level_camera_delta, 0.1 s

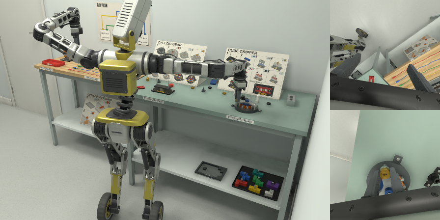R 434 712 1644, 0 100 0, -7 0 100, 23. L -578 461 1951, 0 100 0, -19 0 98, 110. Base. Camera 778, 0 43 90, 100 0 0

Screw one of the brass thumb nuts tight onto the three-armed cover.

R500500500500559500477 L500500500 B500500500
